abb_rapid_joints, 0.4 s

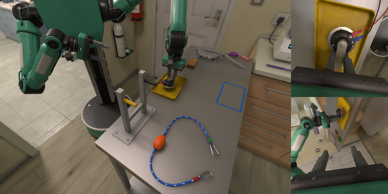R joints 43 7 -47 122 -116 71 82, 416 165 201, -1 91 -41, -1 -41 -91, 60. L joints -33 128 -1 107 -62 47 -27, 496 499 53, -1 -1 -100, -69 -73 1, 19. Torso joints 655. Camera 1074 244 505, -71 13 -70, 20 98 -2
T_ROB_R: MoveAbsJ [42.6,7.2,-46.9,121.8,-115.8,71.1,82.4], vmax, fine, tool0;
T_ROB_R: g_MoveTo 59.9;
T_ROB_L: MoveAbsJ [-33.5,128.4,-0.7,106.6,-61.7,46.9,-26.6], vmax, fine, tool0;
T_ROB_L: g_MoveTo 19.4;
Set_torso [654.5];

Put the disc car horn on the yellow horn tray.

T_ROB_L: MoveAbsJ [-36.8,128.0,-0.2,105.7,-63.0,44.3,-26.4], vmax, fine, tool0;
T_ROB_L: g_MoveTo 0.0;
